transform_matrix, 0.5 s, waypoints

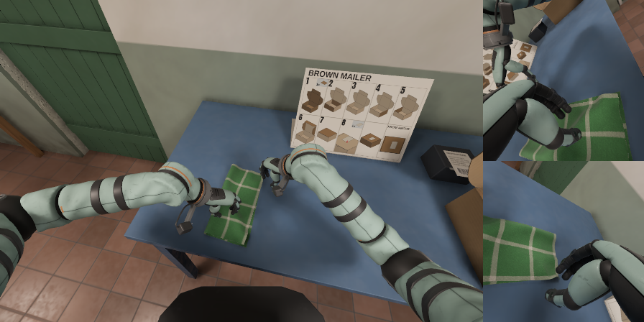R 465 -85 90, 0 1 -100, 86 51 0, 25, tips 13 20 104, 18 58 105, 3 58 105. L 358 43 89, 0 -1 -100, -33 94 -1, 25, tips 12 -21 104, 18 -58 105, 4 -58 105. Base. Head 0 46. Camera 117 0 607, 63 0 -77, 0 -100 0
right matrix: -0.508 0.861 -0.002 0.465 0.861 0.508 0.011 -0.085 0.011 0.004 -1.000 0.090; gripper: 0.025; thumb: 0.013 0.020 0.104; index: 0.018 0.058 0.105; middle: 0.003 0.058 0.105
left matrix: -0.943 -0.333 -0.003 0.358 -0.333 0.943 -0.013 0.043 0.007 -0.011 -1.000 0.089; gripper: 0.025; thumb: 0.012 -0.021 0.104; index: 0.018 -0.058 0.105; middle: 0.004 -0.058 0.105
base: 0.000 0.000 0.000
head: 0.000 0.798

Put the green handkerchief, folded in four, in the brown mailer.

right matrix: -0.055 0.998 0.020 0.431 0.979 0.050 0.196 -0.035 0.194 0.030 -0.980 0.052; gripper: 0.056; thumb: 0.013 0.005 0.104; index: 0.018 0.073 0.105; middle: 0.003 0.073 0.105
left matrix: -0.622 -0.777 -0.091 0.430 -0.757 0.627 -0.181 0.050 0.197 -0.044 -0.979 0.052; gripper: 0.056; thumb: 0.012 -0.005 0.104; index: 0.018 -0.073 0.105; middle: 0.004 -0.073 0.105
head: -0.001 0.801
